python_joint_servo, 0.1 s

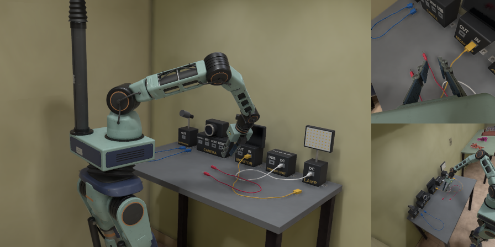R joints 51 66 47 91 -10 38 -89, 588 -20 102, 18 56 -81, 95 -30 0, 32. Torso joints 436. Base. Camera -739 -1266 687, 63 74 -24, 77 -64 3
arm.servo_j([0.885, 1.152, 0.820, 1.595, -0.171, 0.663, -1.557])
arm.gripper.move(0.032)
torso.move(0.436)
base.move(0.000, 0.000, 0.000)

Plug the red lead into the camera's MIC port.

arm.servo_j([0.888, 1.243, 0.861, 1.561, -0.162, 0.727, -1.694])
